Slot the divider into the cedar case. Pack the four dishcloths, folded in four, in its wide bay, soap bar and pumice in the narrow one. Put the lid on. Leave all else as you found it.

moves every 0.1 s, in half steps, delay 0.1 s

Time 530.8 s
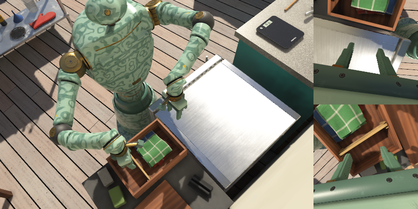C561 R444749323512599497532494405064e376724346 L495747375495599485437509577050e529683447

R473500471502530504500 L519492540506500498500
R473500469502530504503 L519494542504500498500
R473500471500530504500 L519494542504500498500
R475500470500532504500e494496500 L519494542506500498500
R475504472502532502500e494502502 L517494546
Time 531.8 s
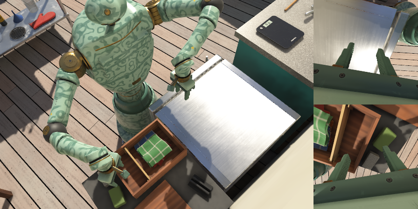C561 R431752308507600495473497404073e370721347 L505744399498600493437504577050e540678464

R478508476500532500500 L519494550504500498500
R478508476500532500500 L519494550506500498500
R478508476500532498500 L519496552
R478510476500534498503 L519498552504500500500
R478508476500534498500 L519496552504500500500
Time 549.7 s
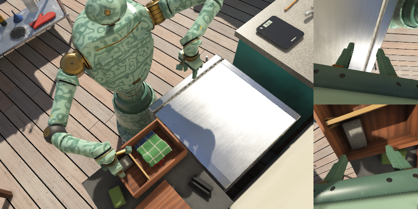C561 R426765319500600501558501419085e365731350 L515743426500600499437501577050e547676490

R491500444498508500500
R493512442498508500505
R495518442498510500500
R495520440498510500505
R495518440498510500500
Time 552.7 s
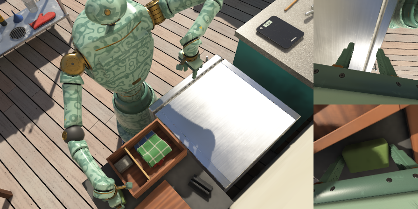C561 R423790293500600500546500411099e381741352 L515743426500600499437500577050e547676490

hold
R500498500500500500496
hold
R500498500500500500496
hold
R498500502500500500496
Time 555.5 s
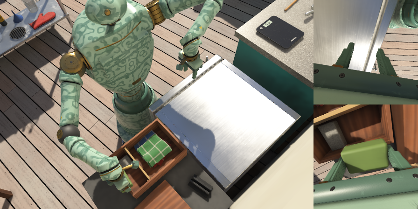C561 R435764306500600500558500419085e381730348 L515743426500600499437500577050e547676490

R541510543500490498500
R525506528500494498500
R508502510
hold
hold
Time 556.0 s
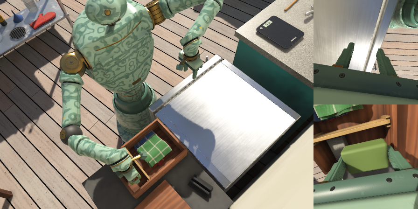C561 R443766313500600500563499422085e383732348 L515743426500600499437500577050e547676490

hold
R498502502
R498506502
R498510500
R500510500502500502500
R500508502
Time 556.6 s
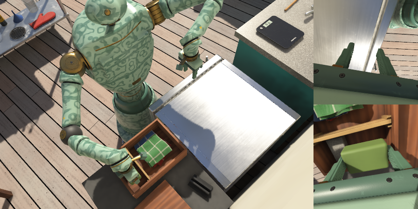C561 R442767313501600500563499422085e383733349 L515743426500600499437500577050e547676490

R500508502
R498510502
R498508502
R500508500
R500510500
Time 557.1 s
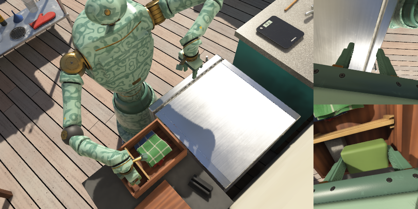C561 R442770313500600501563501422085e383734349 L515743426500600499437500577050e547676490

R500510502
R498508502
R498508502
R500510500
R500510500
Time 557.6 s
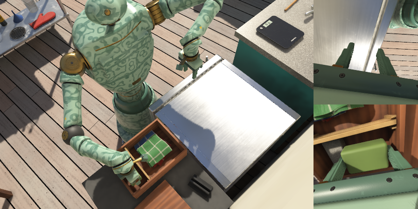C561 R442773313500600501563501422085e383736350 L515743426500600499437500577050e547676490

R500510500
R498508502
R500508502
R500510500
R500510500
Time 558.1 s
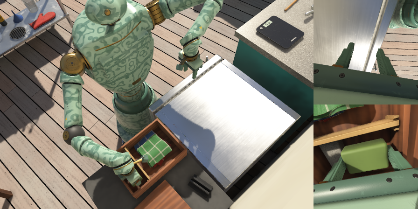C561 R442777313500600501563501422085e383738350 L515743426500600499437500577050e547676490

R498510502
R498508502
R500508500
R500510500
R500510502
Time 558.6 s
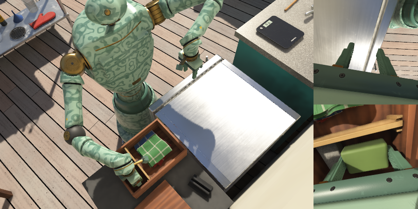C561 R442780313500600501563501422085e383740351 L515743426500600499437500577050e547676490

R500510502e502514506
R500508502e502512506
R500508502
R498508500
R498510500
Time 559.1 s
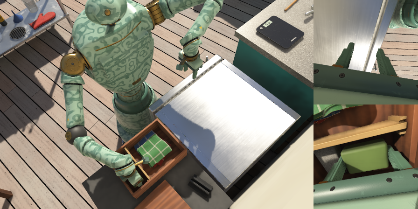C561 R442783313500600501563501422085e384742352 L515742426500600499437501577050e547676490

R500510502
R500510502
R500508500
R498508500
R498510502
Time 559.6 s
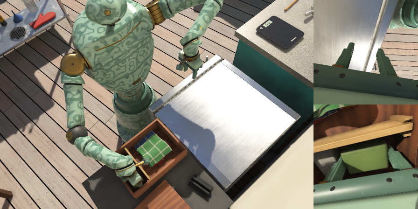C561 R442786313499600501563501422085e384744353 L515743426500600499437500577050e547676490

R500510502
R500510500
R500508500
R498496502
hold
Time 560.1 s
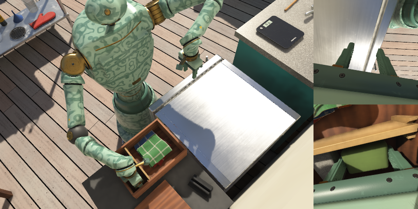C561 R442788313500600500563500422085e384745354 L515742426500600499437501577050e547676490

hold
R500498502
hold
hold
R500498500500500500510
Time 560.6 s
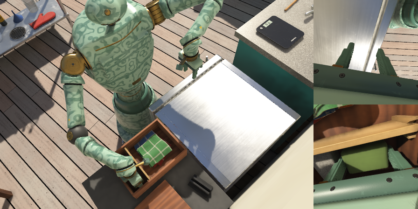C561 R442788313500600501563501422085e384745353 L515743426500600499437501577050e547676490

R500498500500498500507
hold
hold
hold
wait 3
R498472502
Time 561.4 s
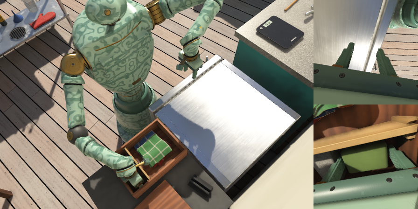C561 R442788313499600501563501423092e384745353 L515743426500600499437500577050e547676490

R498446502
R498434502498502498500
R498436500
R500434500
R500436500500502500496
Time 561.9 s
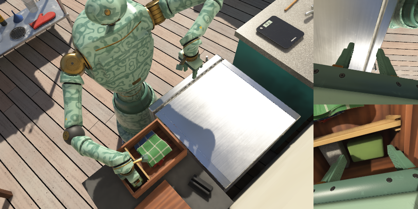C561 R442776313500600499563499422092e382738350 L515743426500600499437500577050e547676490

R500446496496508498500
R498456488492514494496
R498460486490518492500
R498460486490518492496
R500460484490518494500
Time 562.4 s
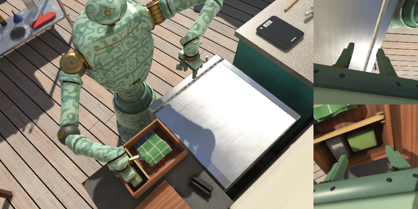C561 R442762311504600494555493417084e380730348 L515743426500600499437500577050e547676490

R498464486492518494496
R500476492494512496500
R500492498498504498496
hold
hold
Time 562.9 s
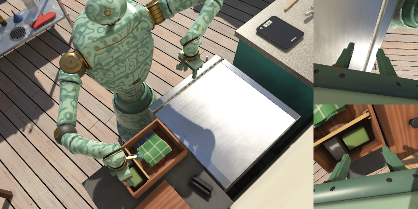C561 R442755308507599487544486411072e379727347 L515743426500600499437501577050e547676490

hold
R500498502 L500498502
R502498504 L502500504 B500499500
R504498504500500500497 L504500504 B500497500
R504500504 L504500504 B500496500
R504500506 L506498506 B500495500
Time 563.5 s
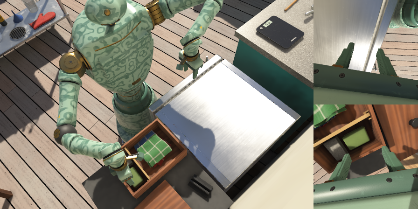C561 R442755308507599488544486411069e379727347 L515743426500600499437500577050e547677490

R508498508 L508498508 B500495500
R510498510 L510498510 B500494500
R512498510 L510500510 B500493500
R512498510e512506502 L512500512 B500492500
R512500512 L512498512 B500491500
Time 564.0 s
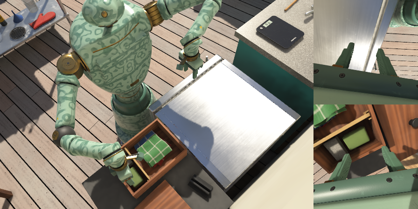C561 R442755308507599488544486411069e378727345 L515743426500600499437500577050e545678491

R514500514 L514498514 B500490500
R516500516 L516498514 B500489500
R518498516 L518500516 B500488500
R518498516 L520500516 B500487500
R520498518 L520498518 B500487500
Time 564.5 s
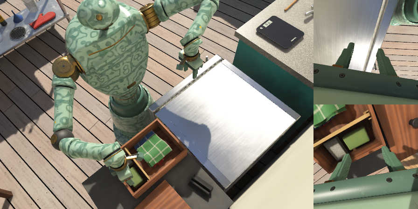C561 R442755308507599488544486411069e377727341 L515743426500600499437500577050e542680493

R520500520 L520498518 B500487500
R522500520 L522500520 B500486500
R522498520 L524500520 B500485500
R522498520 L522498520 B500484500
R524498520 L522498520 B500484500
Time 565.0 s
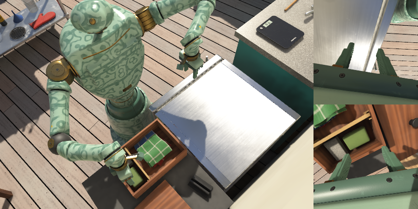C561 R442755308507599488544486411069e375727337 L516743426500600499437500578050e537683495

R524500522 L524498522 B500484500
R524500522 L526500521 B500484500
R526498523 L526500521 B500483500
R526498523 L526500521 B500483500
R526498521 L526498521 B500483500
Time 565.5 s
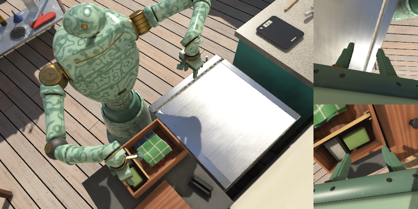C561 R442755308506599488544486411069e373726332 L516743426500600499437501577050e530686497

R526498521 L526498523 B500482500
R526500523e526504506 L526498523 B500482500
R524500524 L526498521 B500482500
R526500523 L526500521 B500483500
R526498521 L526500523 B500483500
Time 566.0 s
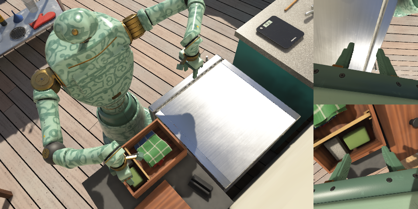C561 R442755308507599488544486411069e372726327 L516742426500600499437500577050e522690498

R526498521 L526500523 B500483500
R524498522 L526498521 B500483500
R524500522 L524498520 B500483500
R524500522 L524500520 B500484500
R524498522 L524500522 B500484500
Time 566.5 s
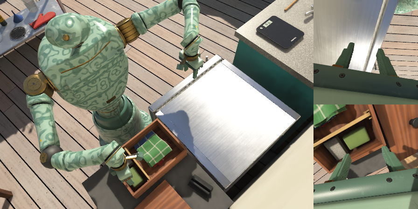C561 R442755308507599488544486411069e371725322 L515742426500600499437500577050e514694498

R524498522 L524500522 B500485499
R522498520 L522498520 B500485500
R522498518 L520498518 B500486500
R520498518 L520498518 B500486500
R518500516 L520500516 B500487500
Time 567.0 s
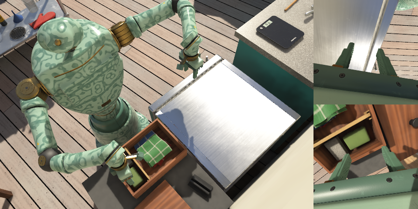C561 R442755308507599488544486411069e370724319 L516742426500600499437500578050e506697497

R518500516e520506510 L518500516 B500488500
R518500516 L516500516 B500489500
R516500514 L516498514 B500489500
R514498514 L514498514 B500490500
R512498512 L512498512 B500491500
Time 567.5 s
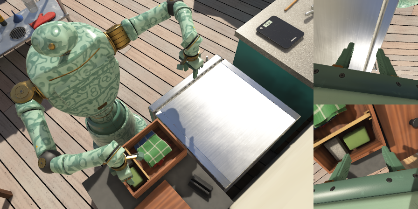C561 R442755308506599488544486411069e370724317 L516743426500600499437500578050e501699496

R512498512 L512500510 B500492500
R510498512 L512500510 B500493500
R508500508 L508498508 B500494500
R508500506 L506498508 B500494500
R506498506 L506500506 B500495500
